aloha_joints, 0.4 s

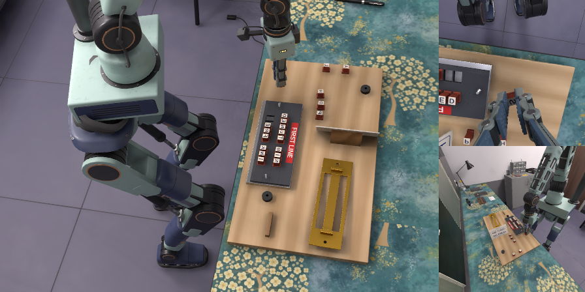R joints -12 25 -12 130 12 26 -19, 394 9 83, 1 1 -100, -16 99 0, 13. Torso joints 325. Camera 319 -952 1270, -6 54 -84, 99 -5 -11
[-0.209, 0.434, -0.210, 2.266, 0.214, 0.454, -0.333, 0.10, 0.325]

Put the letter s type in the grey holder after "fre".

[-0.343, 0.358, -0.478, 2.298, 0.326, 0.543, 0.191, 0.07, 0.323]
